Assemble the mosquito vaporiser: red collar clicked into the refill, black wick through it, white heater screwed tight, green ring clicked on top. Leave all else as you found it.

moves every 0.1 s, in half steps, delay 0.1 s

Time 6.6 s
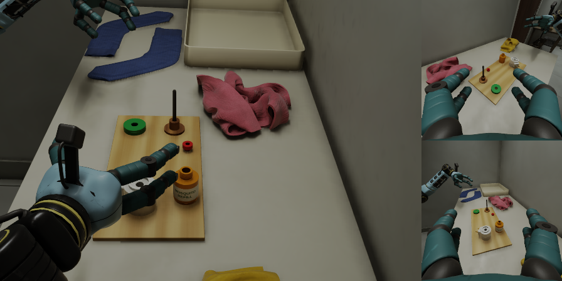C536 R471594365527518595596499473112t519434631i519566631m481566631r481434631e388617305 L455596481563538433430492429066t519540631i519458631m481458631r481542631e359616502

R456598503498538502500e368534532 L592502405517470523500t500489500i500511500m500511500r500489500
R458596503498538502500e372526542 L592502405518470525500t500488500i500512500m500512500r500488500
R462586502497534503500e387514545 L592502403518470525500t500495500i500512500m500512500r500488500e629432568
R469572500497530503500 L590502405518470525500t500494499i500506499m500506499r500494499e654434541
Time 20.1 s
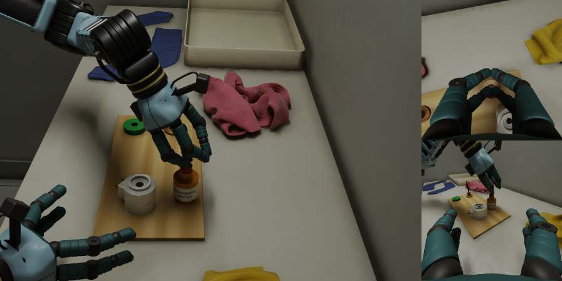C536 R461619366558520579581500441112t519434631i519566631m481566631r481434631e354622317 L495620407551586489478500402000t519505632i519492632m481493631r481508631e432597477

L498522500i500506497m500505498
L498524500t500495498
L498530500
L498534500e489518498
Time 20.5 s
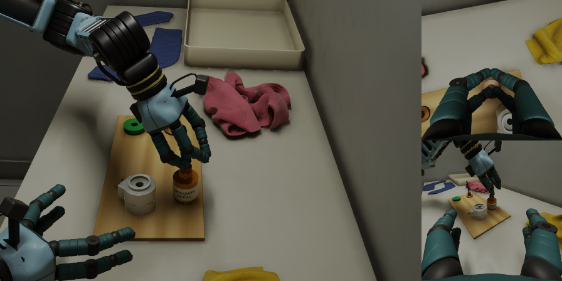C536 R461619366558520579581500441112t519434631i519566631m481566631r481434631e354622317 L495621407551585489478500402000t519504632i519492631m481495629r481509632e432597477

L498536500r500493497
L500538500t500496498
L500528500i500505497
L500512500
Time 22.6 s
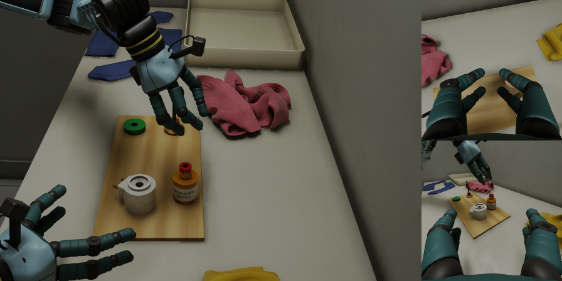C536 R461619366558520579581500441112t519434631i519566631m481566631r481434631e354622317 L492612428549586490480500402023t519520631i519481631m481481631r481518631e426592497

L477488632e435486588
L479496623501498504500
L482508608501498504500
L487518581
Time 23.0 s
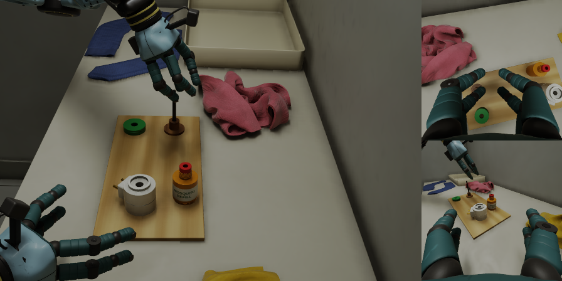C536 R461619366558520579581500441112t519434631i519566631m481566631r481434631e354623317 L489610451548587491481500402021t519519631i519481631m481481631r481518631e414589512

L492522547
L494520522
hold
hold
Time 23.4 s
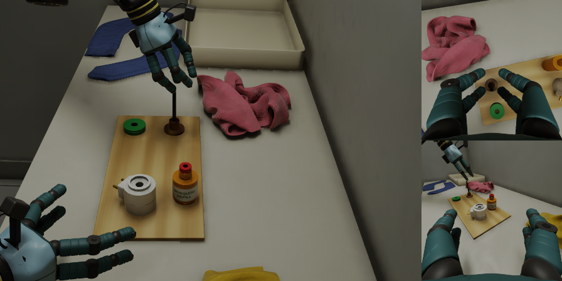C536 R461619366558521579581500441112t519434631i519566631m481566631r481434631e354623317 L488614459547588491482500402021t519519631i519481631m481481631r481518631e409588516

L498500500
hold
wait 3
L498512498
L499522496
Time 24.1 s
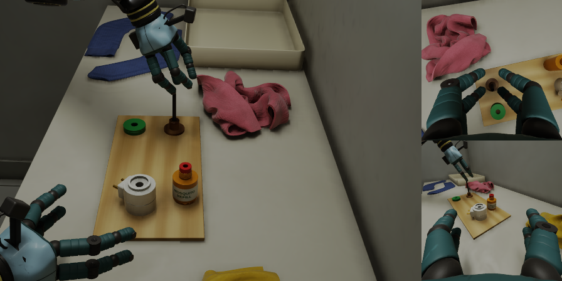C536 R461619366558521579581500441112t519434631i519566631m481566631r481434631e354623317 L488614459547588491482500402021t519519631i519481631m481481631r481518631e409588516

L500526498
L498522498
hold
hold
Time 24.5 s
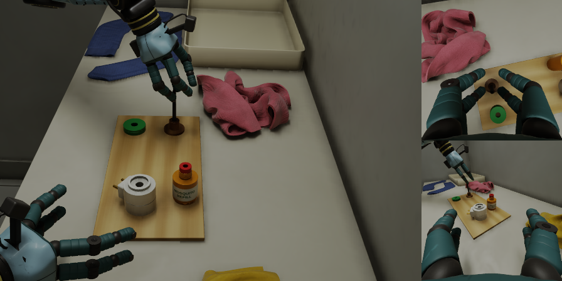C536 R461619366558521579581500441112t519434631i519566631m481566631r481434631e354623317 L488619459547588491482500402021t519519631i519481631m481481631r481518631e408589516

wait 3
L500502498t500495500i500505500m500505500r500495500
hold
L498502498t500495500i500505500m500505500r500495500
Lt500495500i500505500m500505500r500495500
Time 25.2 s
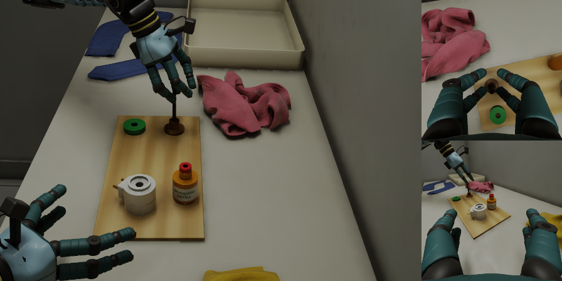C536 R461619366558521579581500441112t519434631i519566631m481566631r481434631e354623317 L488619459547588491482500402014t519515631i519485631m481484631r481515631e408590516

L498500500t500495500i500505500m500505500r500495500
Lt500495500i500505500m500505500r500495500
Lt500495500i500505500m500505500r500495500
L498494498t500495500i500505500m500500499r500500499
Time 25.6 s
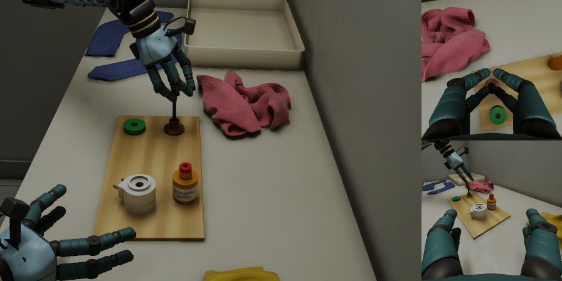C536 R461619366558521579581500441112t519434631i519566631m481566631r481434631e354623317 L488620459547588491482500402002t519509631i519491631m481489631r481510631e408590516

L498476498t500499499i500503498m500504498r500496498
L498454498t500496498i500507496m500510496r500490496
L498438492t500497498m500509497r500491497
L500436480t500499499i500503498m500505498r500495498
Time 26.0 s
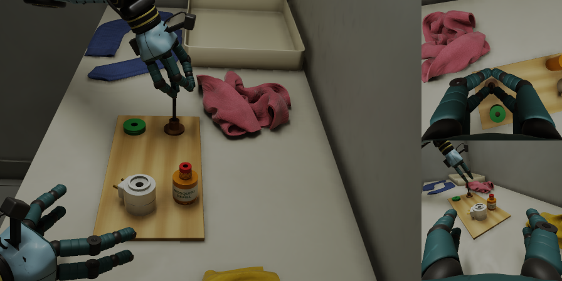C536 R461619366558521579581500441112t519434631i519566631m481566631r481434631e354623317 L488615459547588491482500402000t519506631i519494630m481490631r481509631e410588515

L504446452m500505498
L506462423500502500500i500503499
L509472398500504500500i500503499
L509474388
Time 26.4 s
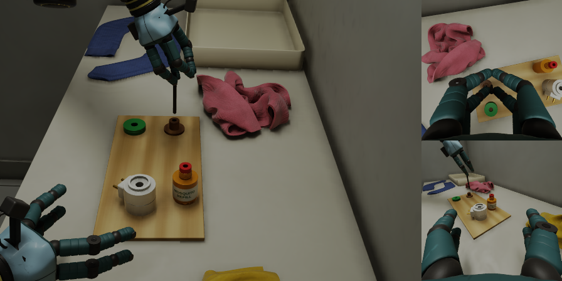C536 R461619366558521579581500441112t519434631i519566631m481566631r481434631e354623317 L488606452547588491482500402000t519507630i519493630m481490631r481510631e417588511

L510476383
L510476383500502500500
L510482383500504500500e556494406
L509486388e547492406
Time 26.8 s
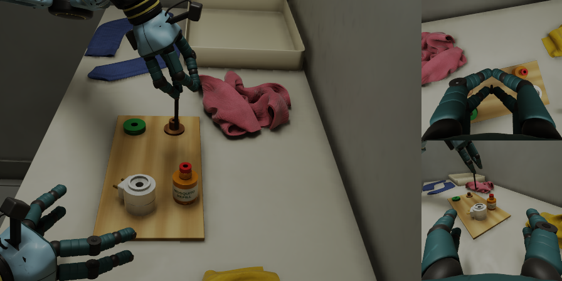C536 R461619366558521579581500441112t519434631i519566631m481566631r481434631e354622317 L491602429546588491480500402000t519507630i519493630m481490631r481510631e432587491

L507492400e536488421
L505498417500502498500e529476443
L502502442e519478463
L501502465
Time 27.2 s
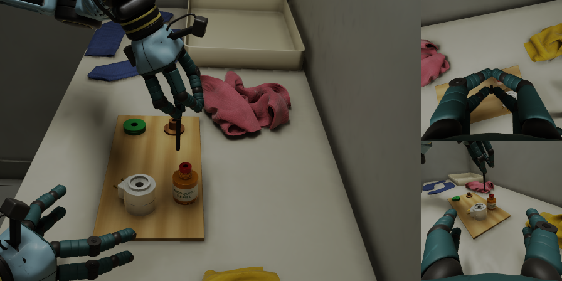C536 R461619365558520579581500441112t519434631i519566631m481566631r481434631e354622317 L492601411546588491478501402000t519507630i519493630m481490631r481510631e438583479

L501500484
L499500494
hold
hold
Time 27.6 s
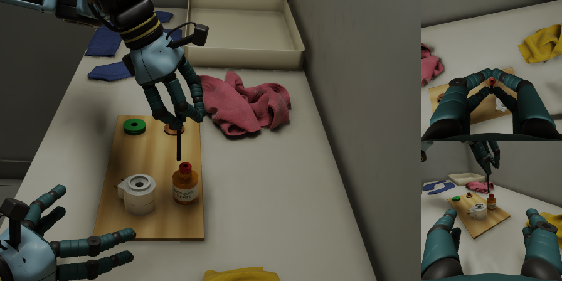C536 R461619366558520579581500441112t519434631i519566631m481566631r481434631e354622317 L492601408546588490478501402000t519507630i519493630m481490631r481510631e438583478

hold
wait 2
L506500499
L512502497
L513504495
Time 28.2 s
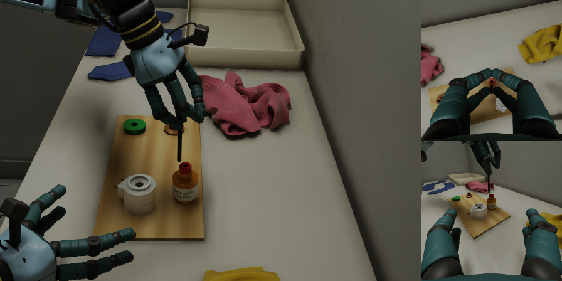C536 R461619366558520579581500441112t519434631i519566631m481566631r481434631e354622317 L493601407546588490478500402000t519507630i519493630m481490631r481510631e439583477

L512504497
L508504498
L502506502
L498508500
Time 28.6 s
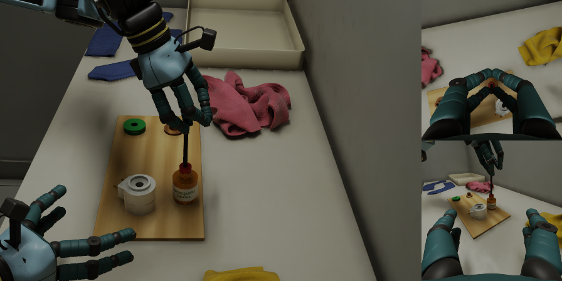C536 R461619366558520579581500441112t519434631i519566631m481566631r481434631e354622317 L495603407546588490478500402000t519507630i519493630m481490631r481510631e439583476

L498510500
L498508500
hold
hold
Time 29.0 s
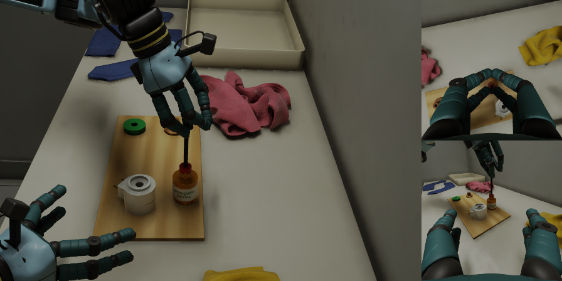C536 R461619366558520579581500441112t519434631i519566631m481566631r481434631e354622317 L495604407546588490478500402000t519507630i519493630m481490631r481510631e438583476

hold
L498512502
L498526502
L497542503
L497550503
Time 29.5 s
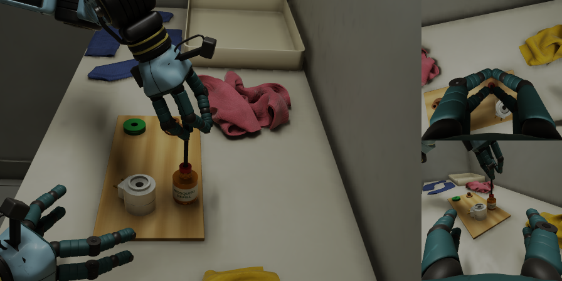C536 R461619366558520579581500441112t519434631i519566631m481566631r481434631e354622317 L495607407546588490478500402000t519507630i519493630m481490631r481510631e438585477

L496554501
L496554501
L498544500
L498532502
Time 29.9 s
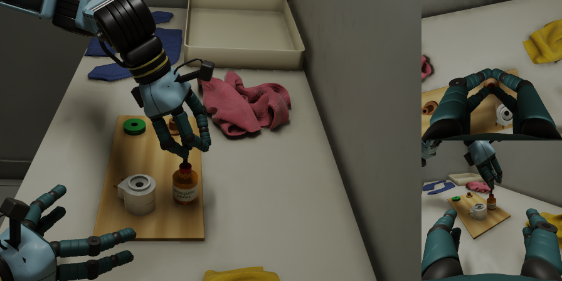C536 R461619366558520579581500441112t519434631i519566631m481566631r481434631e354622317 L495617407546588490478501402000t519507630i519493630m481490631r481510631e436589478

L498516502
hold
hold
hold
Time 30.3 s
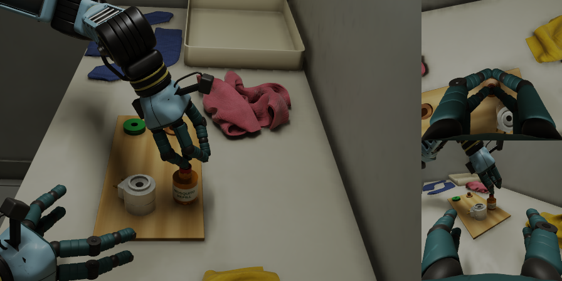C536 R461619366558520579581500441112t519434631i519566631m481566631r481434631e354622317 L495620407546588490478500402000t519507630i519493630m481490631r481510631e435590479

L498498500t500501500i500500499m500503499r500498499
L498494500t500513501i500488501m500491500r500509500
L498474500500500502500t500525501i500474501m500478500r500522500
L494454499501502506500t500527500i500472501m500474500r500526500
L481456496505504513500r500519500
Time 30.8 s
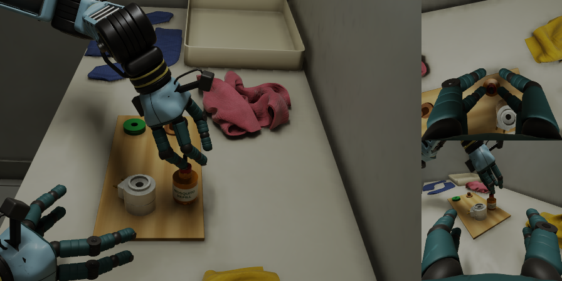C536 R461619366558520579581500441112t519434631i519566631m481566631r481434631e354622317 L495618407546588490478500402031t519525632i519478631m481478632r481523632e436589478

L466472493509508521500
L446496487511510530500t500502500
L434514486512512536500
L424528481513514540500
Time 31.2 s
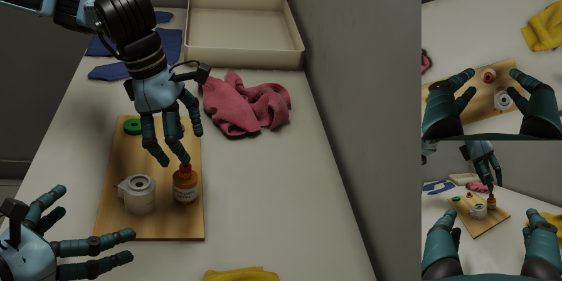C536 R461619366558520579581500441112t519434631i519566631m481566631r481434631e354622317 L488614405533594493473502404057t519537631i519464631m481463631r481536631e438585475

L425534483513514540500e508488478
L438540487510512539500e509480484
L455540491507510533500e508478490
L472538496505506523500e506486491
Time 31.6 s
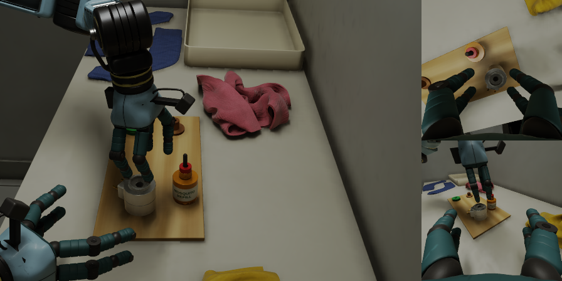C536 R461619365558520579581500441112t519434631i519566631m481566631r481434631e354622317 L475621402507600499464501407057t519537631i519463631m481463631r481536631e439583471

L485528499503504516500e505490493
L494516501
hold
hold
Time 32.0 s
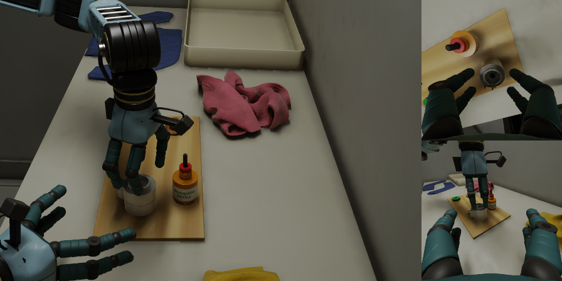C536 R461619366558520579581500441112t519434631i519566631m481566631r481434631e354623317 L473625402500600500462500407057t519537631i519463631m481463631r481536631e440582470

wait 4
L496514501
L496526499
L496532499
L498528498
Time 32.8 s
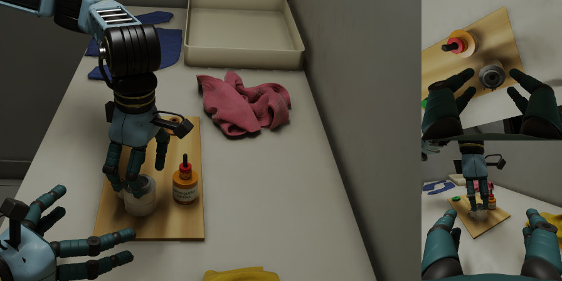C536 R461619366558520579581500441112t519434631i519566631m481566631r481434631e354623317 L473628402500600500463500407057t519537631i519463631m481463631r481536631e440583470

L498522500
L498514502
L498508502
hold
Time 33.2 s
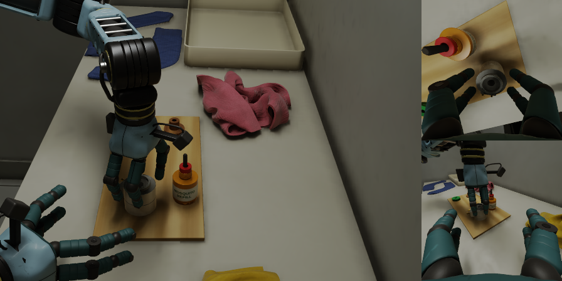C536 R461619365558520579581500441112t519434631i519566631m481566631r481434631e354623317 L473632401500600500462500407057t519537631i519463631m481463631r481536631e439585470

hold
hold
hold
Rt500505500i500495500m500495500r500505500 L498500500t500488500i500512500m500512500r500488500
R498496502 L498502500
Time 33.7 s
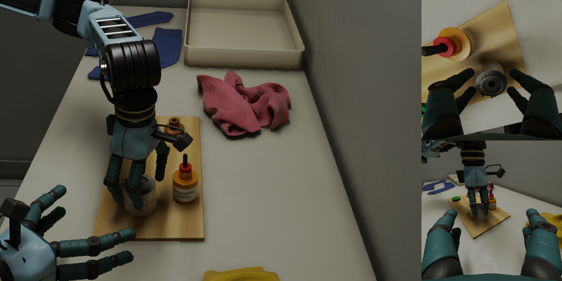C536 R461619366558520579581500441112t519434631i519566631m481566631r481434631e354623317 L473632401500600500463500407057t519536631i519464631m481463631r481536631e439585470

Rt500505500 Lt500488500i500512500m500512500r500488500
Ri500497501m500497501r500503501 Lt500497499i500504499m500505499r500495499
Rt500512502i500482503m500482503r500518503 Lt500489496i500517494m500519494r500483494
Rt500504501i500493502m500493502r500507502 Lt500479492i500531487m500533486r500470487
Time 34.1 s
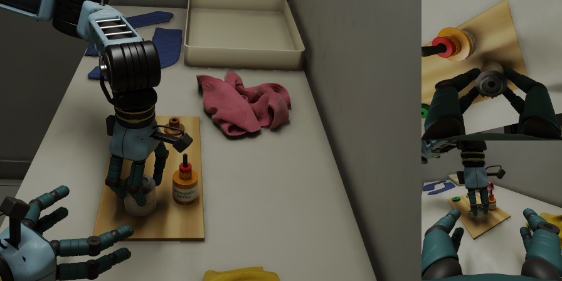C536 R461619366558520579581500441098t519443632i519557633m481557633r481443633e354623317 L473633401500600500462500407035t519526631i519475631m481473631r481525631e439585470

R502500508t500512502i500481502m500481502r500519502 Lt500475490i500536482m500539481r500464482
R505502515502502500500t500494498i500508497m500508497r500492497 L497496503500496500500i500535483
R509504525502504498500t500493498i500510497m500510497r500490497 L497480503500476500500
R513504530503506497500 L498462502500450500500
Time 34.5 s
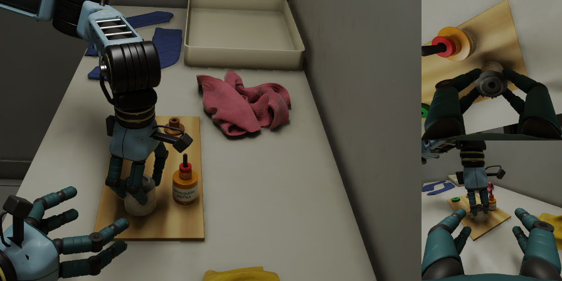C536 R462619368559520579580500440093t519444632i519553632m481553632r481447633e355623318 L473632401500600500467500406031t520524630i519477630m481474631r481523630e439585470

R516504537503508495500 L500444502500414498500
R519508543503508495500 L502436502500388498500e510466498
R522510546505508495500 L507434503500374500500e513450501
R523512548505508495500 L509436506500368500500e513438505
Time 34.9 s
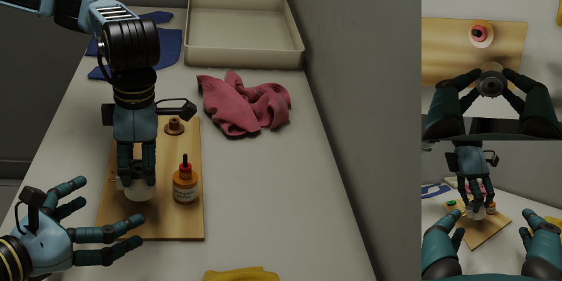C536 R466620374562517576578499437101t519441631i519559631m481559631r481441631e356625321 L473623401500600500517500401031t520524629i519477630m481474631r481523630e440582470

R523514548505508495500 L516438509500366500500e511444502
R520516547505508497500 L522440510500366500500e508444500
R520514545505508497500 L531446512500366500500e505452497
R519514541503508497500 L540452514500366500500
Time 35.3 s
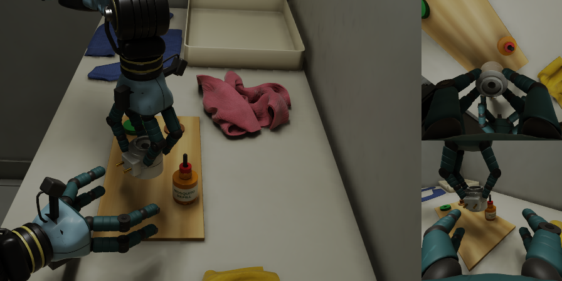C536 R471623383567512573574500433102t519441631i519559631m481559631r481441631e359628330 L478611403500600500589500455031t520524629i519477630m481474631r481523630e442570470

R516512537503508495500 L549462518500368500500
R515512532503506497500 L551472520500370498500
R512508528503506497500 L549482518500384498500
R509508525 L542492516500400498500
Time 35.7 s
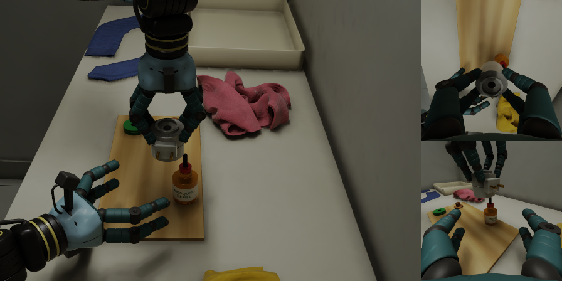C536 R474626389570509571571500430102t519441631i519559631m481559631r481441631e361629335 L487606406500600500595500532031t520524629i519477630m481474631r481523630e443566467

R506506519502504498500 L532498514500428500500
R505504515 L522502510500452500500
R504502511 L511502506502476500500
hold
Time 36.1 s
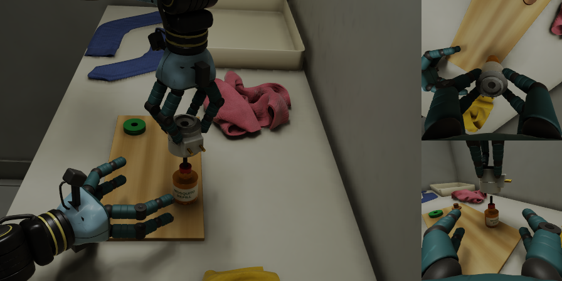C536 R475627392571507570570500428102t519441631i519559631m481559631r481441631e362630337 L492606408499600500577500563031t520524629i519477630m481474631r481523630e443565465

R501500504500502500500 L498498502500498498500
hold
hold
hold
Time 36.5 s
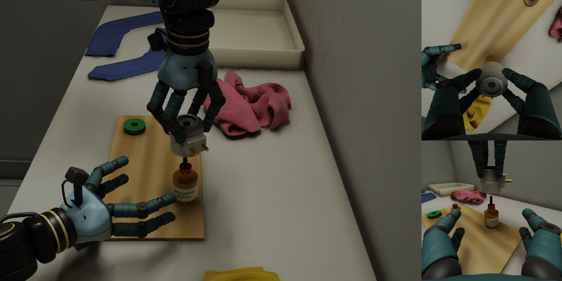C536 R476627392572507569569500428102t519441631i519559631m481559631r481441631e362630338 L492606408500600500577500564031t520524629i519477630m481474631r481523630e443565466

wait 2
Lt498478492i501534483m501538481r501465482
Li501534483m501538481r501465482
Li501534483m501538481r501465482
Li501534484m501538481r501465483
